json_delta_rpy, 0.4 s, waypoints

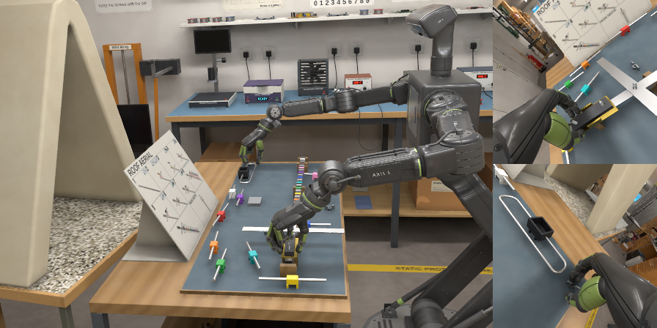R 680 -302 25, 0 1 -100, 93 36 1, 25, tips 15 27 125, 23 66 126, 6 67 125, -10 40 66, -21 39 60. L 475 547 77, 1 -2 -100, -100 0 -1, 30, tips 15 -24 124, 24 -68 125, 6 -69 125, -10 -42 57, -22 -42 51. Base. Camera 385 1707 683, 15 -94 -31, -99 -14 -5

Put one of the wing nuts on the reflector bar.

{"right": {"position": {"x": 0.2, "y": 0.2, "z": -0.2}, "rotation": {"roll": 0.0, "pitch": -0.1, "yaw": -0.5}, "thumb": {"thumb_x": 0.0, "thumb_y": 0.2, "thumb_z": 0.0}, "index": {"index_x": 0.0, "index_y": 0.4, "index_z": 0.0}, "middle": {"middle_x": 0.0, "middle_y": 0.2, "middle_z": 0.0}, "ring": {"ring_x": -0.1, "ring_y": 0.0, "ring_z": -0.8}, "little": {"little_x": 0.3, "little_y": -0.9, "little_z": -0.1}}, "left": {"position": {"x": -0.2, "y": 0.8, "z": 27.1}, "rotation": {"roll": 0.0, "pitch": -0.1, "yaw": 0.0}, "grip": 0.33, "thumb": {"thumb_x": 0.0, "thumb_y": 0.1, "thumb_z": -0.1}, "index": {"index_x": 0.0, "index_y": -1.7, "index_z": -0.1}, "middle": {"middle_x": -0.1, "middle_y": -2.1, "middle_z": -0.1}, "ring": {"ring_x": 0.1, "ring_y": 2.4, "ring_z": 8.9}, "little": {"little_x": 0.4, "little_y": 2.5, "little_z": 7.5}}, "base": {"forward": 0.0, "left": 0.3, "turn_left": 0.0}}
